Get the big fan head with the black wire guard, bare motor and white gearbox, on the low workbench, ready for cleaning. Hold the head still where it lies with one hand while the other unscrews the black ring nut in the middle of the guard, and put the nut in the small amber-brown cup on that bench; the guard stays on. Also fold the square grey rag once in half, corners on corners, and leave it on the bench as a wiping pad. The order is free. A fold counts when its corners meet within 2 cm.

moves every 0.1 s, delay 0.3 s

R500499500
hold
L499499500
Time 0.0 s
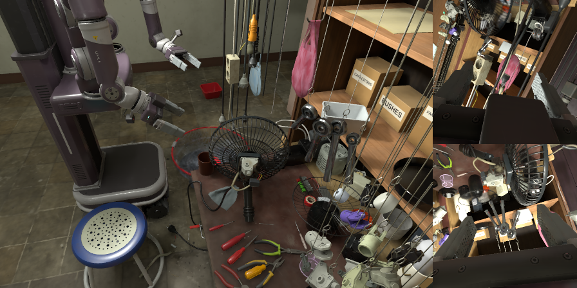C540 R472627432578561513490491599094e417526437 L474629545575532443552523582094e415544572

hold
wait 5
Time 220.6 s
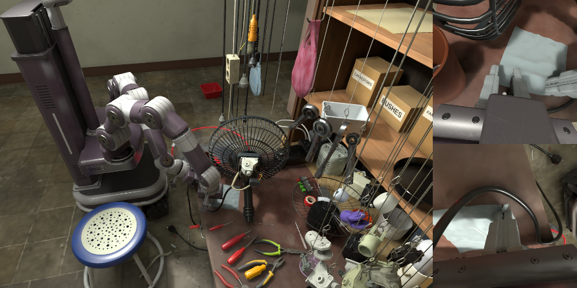C540 R495726431503595530400501508002e453620436 L497720454582558505507500400021e420642494

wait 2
L501503501
L503507501
L504508501
L503507500
L501504500
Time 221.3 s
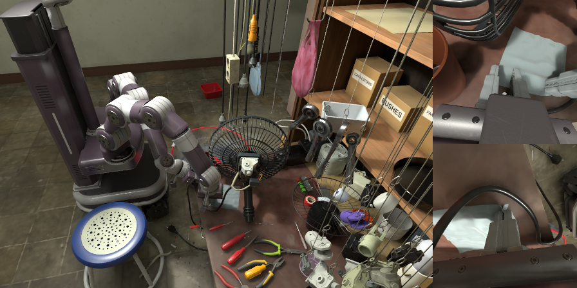C540 R495726431503595530400501508002e453620436 L497721454582557505506500400021e420644494

L500502500
L500502501500500500500
hold
hold
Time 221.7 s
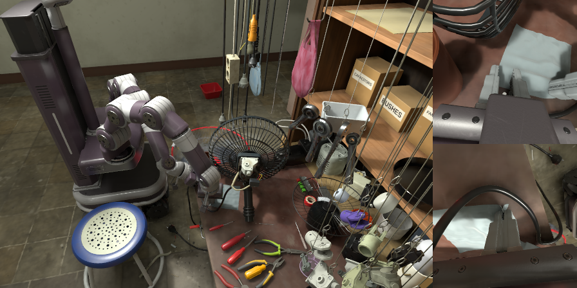C540 R495726431503595530400501508002e453620436 L498723454582557505506500400021e421645494

L499502501500500500495
hold
hold
L500502501
L500502501501500501495
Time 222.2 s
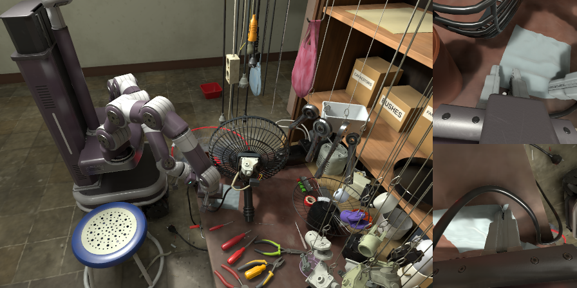C540 R495726431503595530400501508002e453620436 L498723454582556505507499400016e421646494

hold
hold
hold
L499502502500500500494
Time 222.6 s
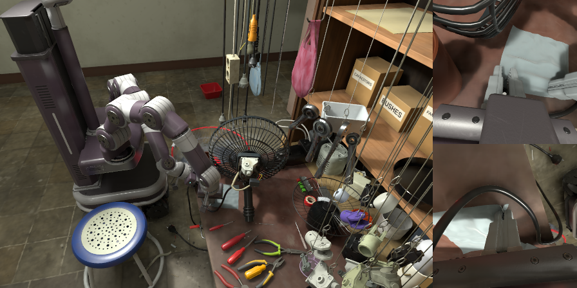C540 R495726431503595530400501508002e453620436 L498723454582557505507500400011e421646494

L499502502500500500494
hold
hold
hold
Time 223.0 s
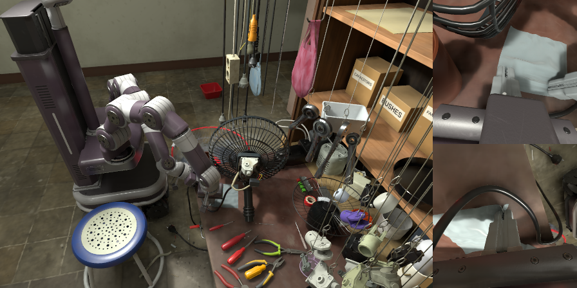C540 R495726431503595530400501508002e453620436 L498723454582556505506500400002e421646494

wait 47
R497493501 L498495501500501502500
R495486501 L496489500500502502500
R494482501 L494483498500504502500
R492483501 L491484498500505502500
R489484500501500500500 L489485499500507502500
R487486500 L487487500500508502500
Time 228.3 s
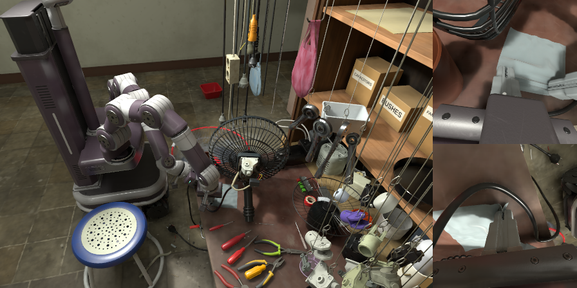C540 R494722432503595530400500508002e450616437 L497721454581558503504500400002e420641495

R485489500 L486489500500509502500
R484491500501500500500 L484490500500509501500
R483492500 L483492500500508501500
R483494500501500500500 L484495501501507501500
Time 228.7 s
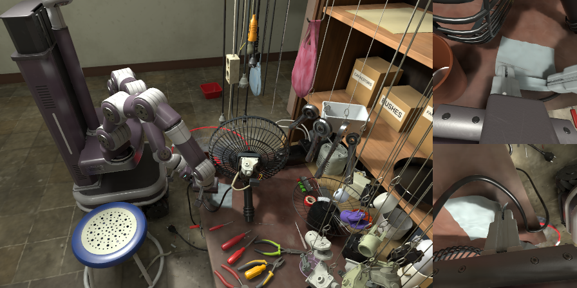C540 R489716432503595531400501508002e446611438 L493715453580560494493500400002e417632498

R489496500 L490497501501505501500
L496499500500502500500
hold
hold
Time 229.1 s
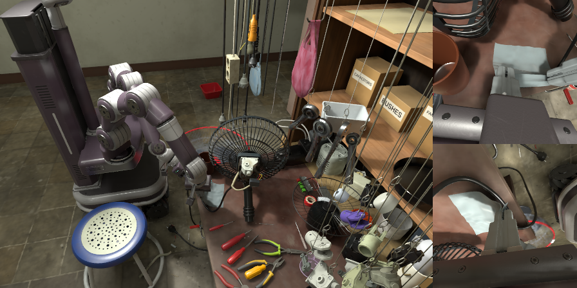C540 R483714431504595532400501508002e441608438 L486712453578561486482500402002e414627501

hold
hold
R507498500500500497500 L507498501500497499500
R514497500500500493500 L515497501500493498500
R517498500500499491500 L518497501499492497500
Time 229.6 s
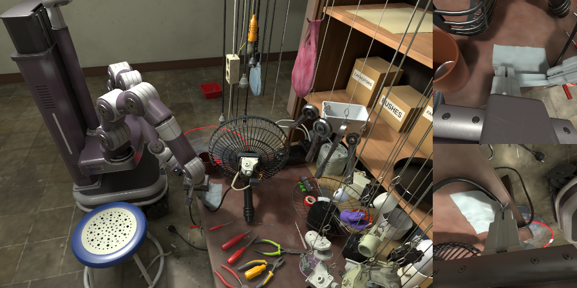C540 R482714431503595532400501508002e441608438 L486712453578561485481500402002e414627501

R517499499500499491500 L517498501499492497500
R517501499500500491500 L517500500500492496500
R517502499500500491500 L517503500500493496500
R516504499499499491500 L516504500500493496500
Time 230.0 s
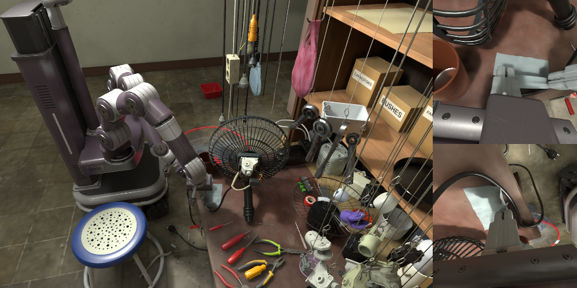C540 R489713431513594533401511507002e442609438 L493712453581559493492500400002e417631499

R515506500499499492500 L516505500500493497500
R514508500499499492500 L514508499500494497500
R514508499499499493500 L513509500500494497500
R512510500500499494500 L511510500500496498500
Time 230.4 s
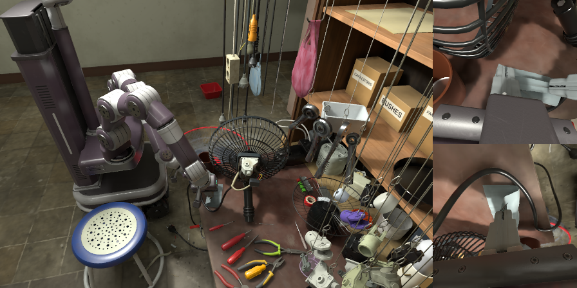C540 R496716431524592533403523506002e443612437 L500714453584555502503500400002e420639496

R510510500500500495500 L509510500499497499500
R505507500 L506506500
L502501500
hold
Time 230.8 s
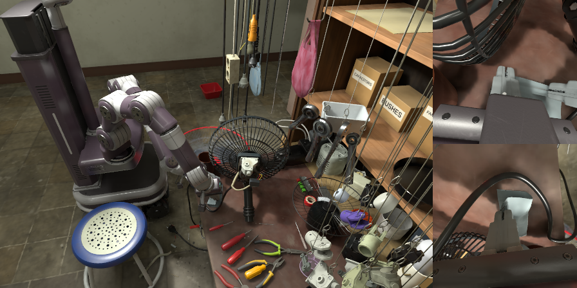C540 R501720431531589533405531505002e446616436 L505718453585553508510500400002e423648494

hold
hold
R495493501 L495494501
R490488501 L490489501
R488488501 L488488501
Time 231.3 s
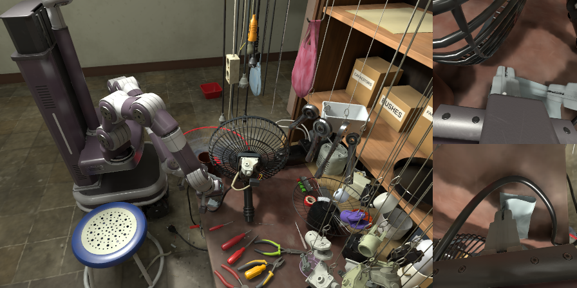C540 R502721431532589532405532505002e446617436 L506719453585553508510500400002e423649494

R489494501 L489494502
R492500501 L492500501
R495505500 L495504501
R498508500 L498508501
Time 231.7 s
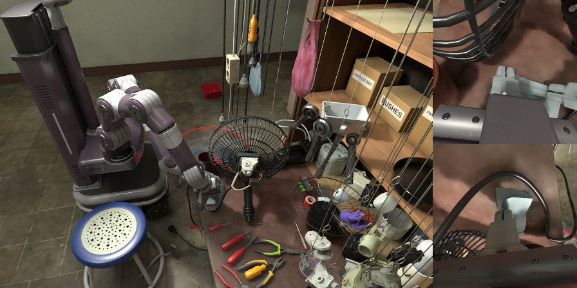C540 R498717431532589532405532505002e442613437 L502716453585552508510499400002e421644494

R499509500 L500509501
R500506500 L500506500
hold
hold
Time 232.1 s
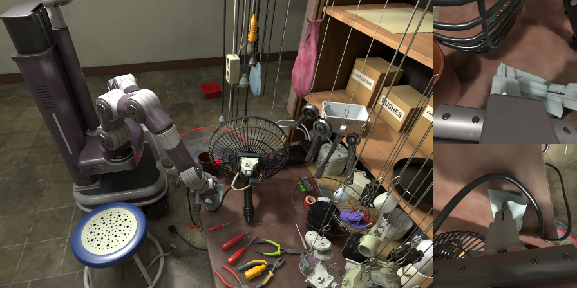C540 R497720431531589533405532505002e443615436 L500718453585553508510500400002e421646493

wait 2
L501501501
L502502501500500500522
hold
L501499500
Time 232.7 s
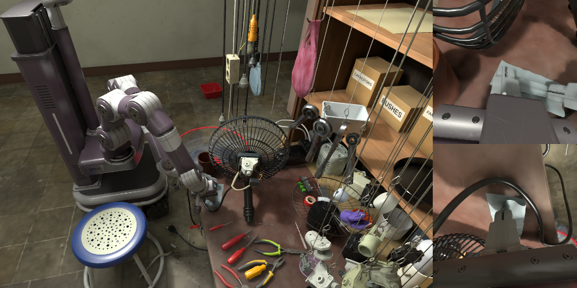C540 R497721431532589532405532505002e443615436 L501720453585553508510500400002e421647493

L500499500
L500498500
L501491500
L502486500
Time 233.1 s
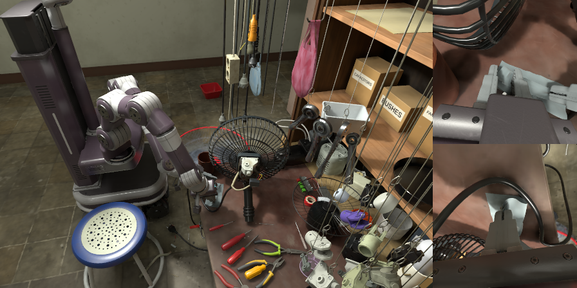C540 R497721431532589532405532505002e443615436 L501720453585553508510500400024e421647493

L501489501500500500503
L500495501
hold
hold
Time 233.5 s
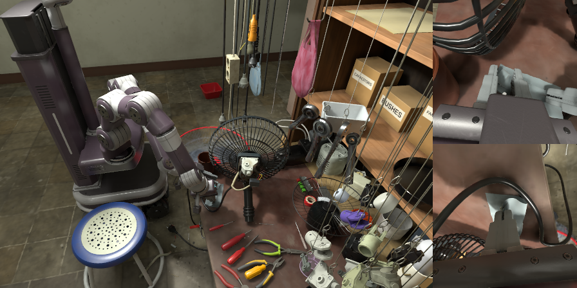C540 R497721431532589532405532505002e443615436 L502717453585553508510500400024e421645494

hold
hold
R501499501
R502499501500499500520
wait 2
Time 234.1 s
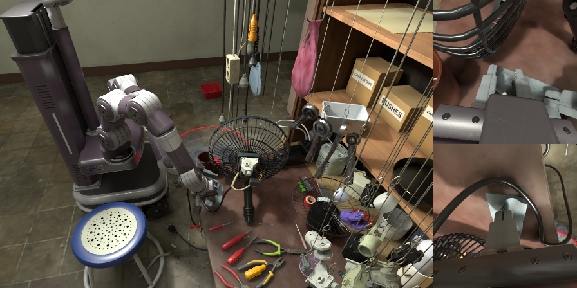C540 R497721431532589532405532505002e443615436 L502717454585553508510500400027e421645494

R500499500
R501498500
R504497500
R507496500
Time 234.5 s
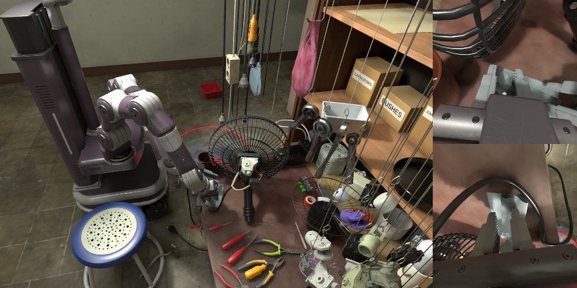C540 R497721431531589533405532504022e444616436 L502717453585553508510500400027e421645494

R506497500
hold
hold
R499499501
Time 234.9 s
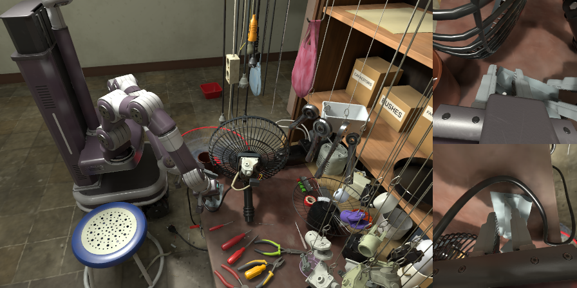C540 R499721431531589533405532504022e445616436 L502717454585553508510500400027e421645494

R498499501500500500487 L499499500500500500489
R495498501 L495500500500501500500
R491497502500500500493 L490501499500501500494
R489499502 L489504499
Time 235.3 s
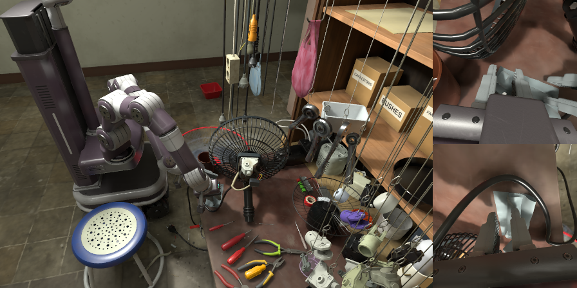C540 R499721431531589533405532504007e445616436 L502717453585553508510500400019e421645494

R490502502 L492507500
R495506501 L496509501
R500507501 L501507501
R505506501 L506505500
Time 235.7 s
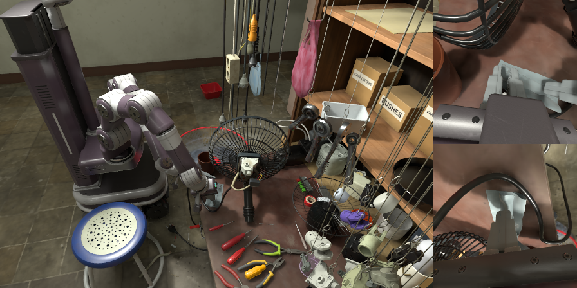C540 R496721432531589533405532504000e443615436 L498719453585553507509500400013e419645493

R508502500 L509502500
R509500500 L511499500
R508499500 L511499500
R505499500 L507498500
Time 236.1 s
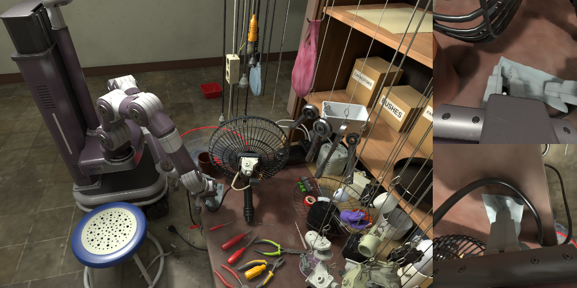C540 R497724432531589533405531504000e444617436 L500721453585553508509500400013e421648493

hold
hold
hold
L499501500
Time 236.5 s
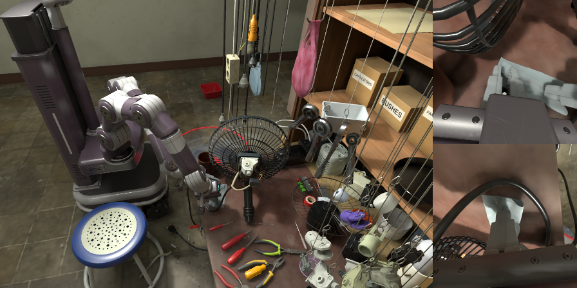C540 R500724432531589533405531504000e446618436 L504721453585553508509500400013e422649493

L498502500
R498499500 L492501500
R497499500 L487499500
R497499500 L484498500
R497499501 L486497500
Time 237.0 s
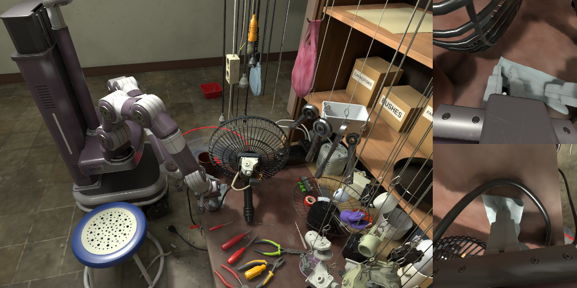C540 R500724432531589533405531504000e446618436 L503722453585553508509500400013e422649493

R498495501e501495499 L491494500e496498499
R498491500e500495499 L496488500500501500500e497491502
R498489501e497492501 L495485502500502502500e499493501
R497489502499499501500 L490484503500504504500
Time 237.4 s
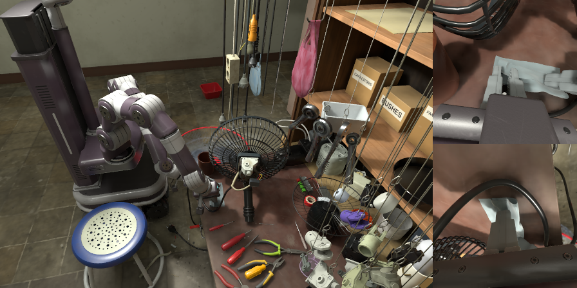C540 R499724432531589533405531504000e445617435 L497722453585553507509500400013e419646493

R495492505495498505500 L481486505500509504500
R493496507491497509500 L473489507500514502500
R492499509489496510500 L470490507500517500500
R493500509489496511500 L472488507500518499500
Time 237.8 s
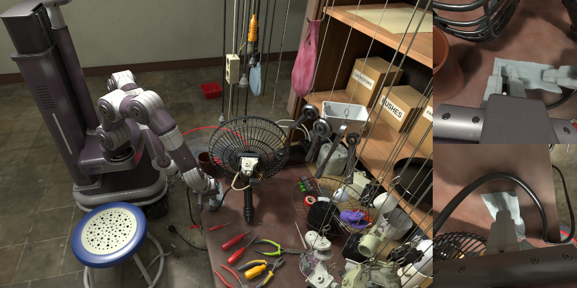C540 R498720432529590532405530503000e444613437 L494716453583556503504500400013e416637496

R494499509489496511500e505498509 L474488506499519499500e491472517
R494499508489496510500 L477489505499518499500
R495499505493497506500 L485493503500511499500
R498499502497499502500
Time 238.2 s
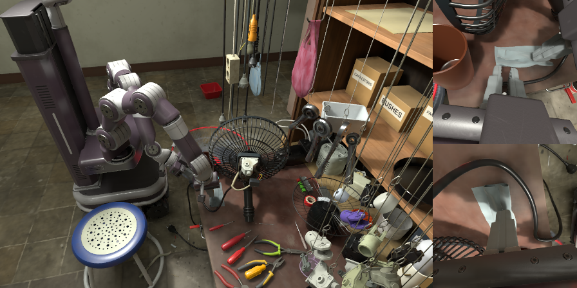C540 R495720436514597519401515494000e447610444 L482711456582555482479500402013e411625504

L499499500
hold
R500499500
R501504503499501501500
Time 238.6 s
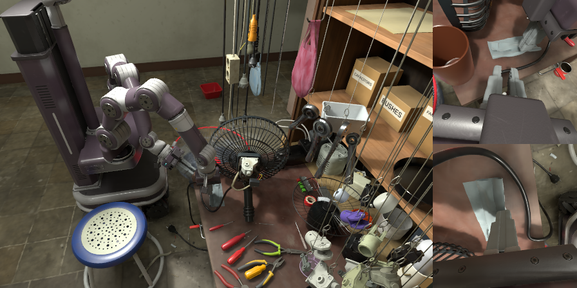C540 R493720438506599511401507490000e448610447 L477709456579554471466500406013e409622507

R503509506498502502500
R502511505
R500510502499501501500
R499509500
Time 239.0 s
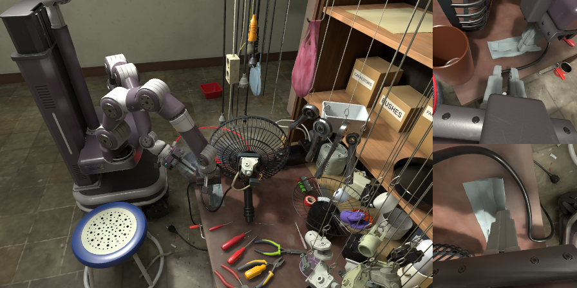C540 R494722439505599509401505491000e450611448 L477709456579554471466500406013e409622507

R500507500500500500500
R500503500
R500501500500500500510
R501499500500500500509
